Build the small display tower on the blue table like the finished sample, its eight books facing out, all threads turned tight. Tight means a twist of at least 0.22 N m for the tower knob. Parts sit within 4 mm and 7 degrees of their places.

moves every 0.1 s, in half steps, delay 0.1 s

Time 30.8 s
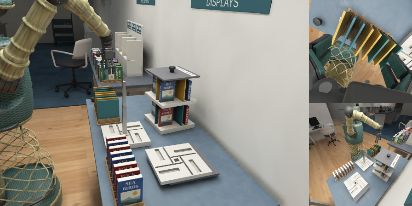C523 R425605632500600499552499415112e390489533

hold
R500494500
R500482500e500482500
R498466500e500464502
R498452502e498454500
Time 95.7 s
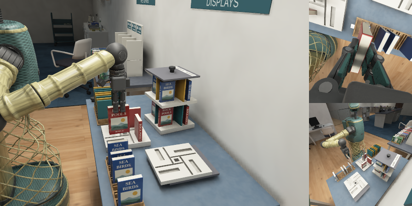C523 R461602489501600503531503405020e367579420

R472520618506500500500
R473536611
R477560596506500500500
R482584578
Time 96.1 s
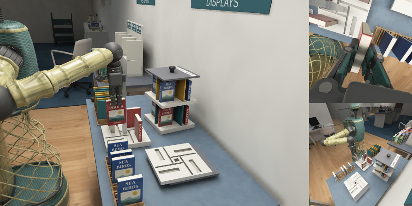C523 R454607515501600505531505405020e374570423

R487608551
R495616526504500501500
R501600504
R499570498
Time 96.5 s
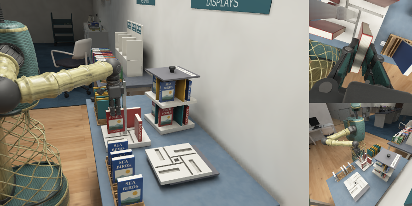C523 R451629525501600507531506405020e378568425

R497532503
hold
hold
hold
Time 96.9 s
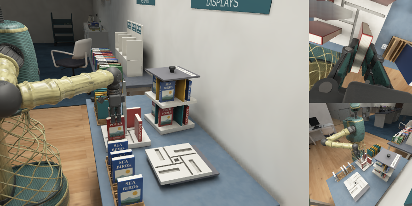C523 R451636525501600508531507405020e378568425

hold
hold
hold
hold
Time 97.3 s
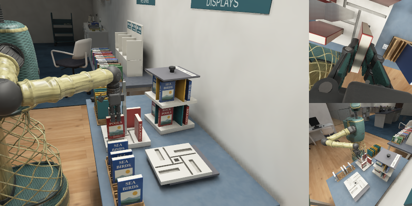C523 R451635526501600508531507405020e378568426

hold
hold
R501500496
R499498498
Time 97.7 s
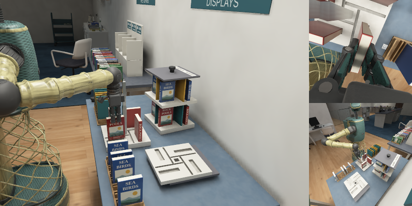C523 R451636525501600508531507405020e377569425

R498498499
R499498498
R499498498
hold
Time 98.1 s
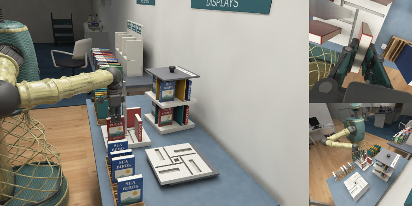C523 R452636524501600508531507405020e377570425

hold
hold
hold
R496502501
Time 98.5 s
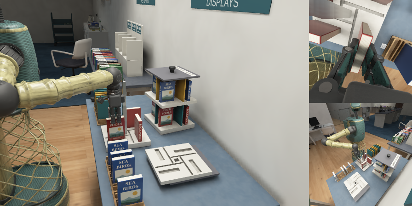C523 R452636524501600508531507405020e376570425

R494506502498500501500
R494508502
R495506497498500499500
R496504493
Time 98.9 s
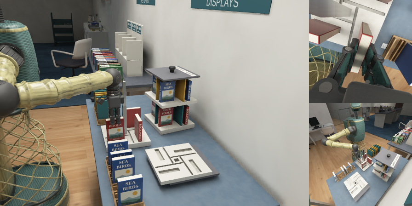C523 R451638524501600507531506405020e376570425

R495504491
R498502499496500501500
R500500506492500502500
R501502510490500501500
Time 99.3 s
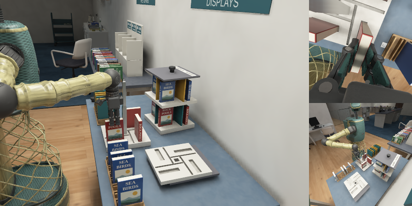C523 R450639523501600506531505405020e375572424

R501502510490500501500
R501502510492500500500
R502504508494500502500
R501506504
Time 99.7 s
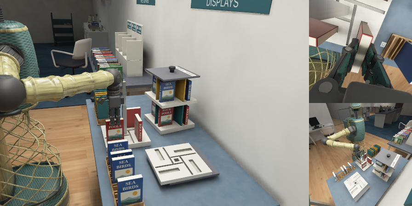C523 R450640525500600499531499405020e381566427

R501508502
R499508502
hold
R499504502499500498510
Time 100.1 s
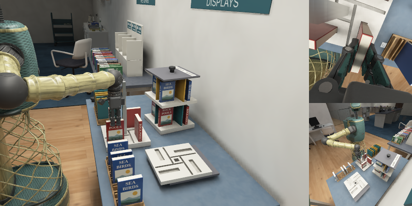C523 R451641525500600499531499405020e382565428

hold
R500504500502500499500
hold
hold
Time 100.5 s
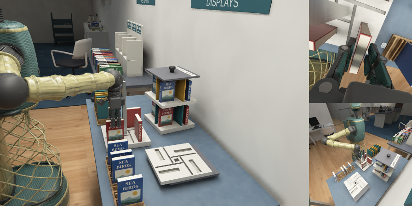C523 R451642525500600499531499405030e383565428

hold
hold
hold
R497496505
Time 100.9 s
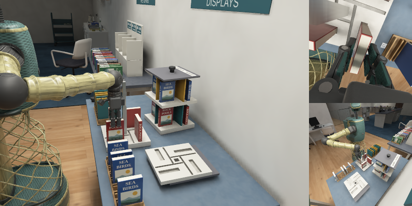C523 R451642525500600499531499405030e382565428

R496494507
R498494507
hold
hold
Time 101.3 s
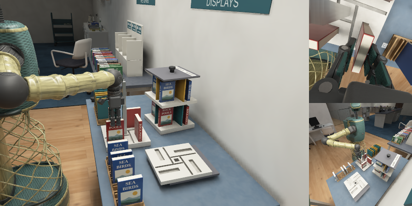C523 R450641526500600499531499405030e383565428

hold
hold
hold
R498478501
R497456503500500500491
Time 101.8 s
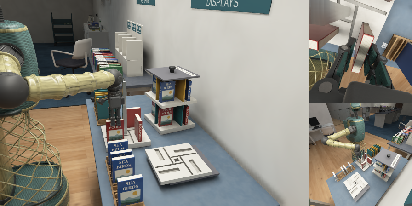C523 R450640526500600499531499405030e383564428

R487450512
R474460528
R457472555
R446484581
